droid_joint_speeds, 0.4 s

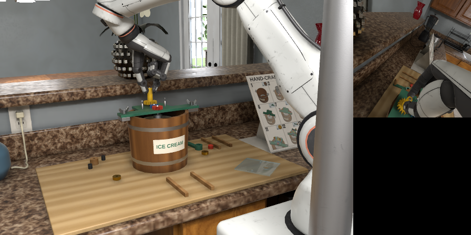R joints -22 31 68 -72 104 86, 720 100 257, 21 -1 -98, 3 -100 2, 0, tips 22 51 177, 23 81 178, 9 64 89, -15 61 80, -31 59 73. Torso joints 572. Base. Camera -346 516 430, 88 -42 -24, -44 -90 -3

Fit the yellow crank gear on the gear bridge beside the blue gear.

[0.00, 0.00, 0.05, 0.02, -0.05, 0.06, 1.00, 0.000, 0.000, 0.000, 0.000, 0.000, 0.000, 0.000, 0.000, 0.000, 0.000, 0.000, 0.000, 0.000, 0.000, 0.000, 0.000, 0.000, 0.000, 0.000]
